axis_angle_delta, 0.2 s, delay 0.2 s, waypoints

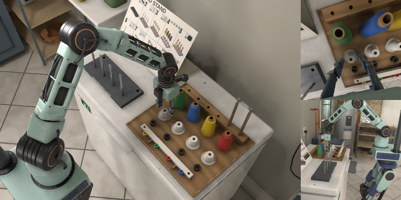R 538 -46 64, 0 -1 -100, -8 -100 1, 57. Base. Camera -35 -553 1209, 40 42 -82, 72 -70 -1

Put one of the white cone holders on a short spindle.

position: 0.0 0.0 -1.8; rotation: -0.20 -0.74 0.64 0.1; gripper: 2.7
base: 0.0 0.0 0.0
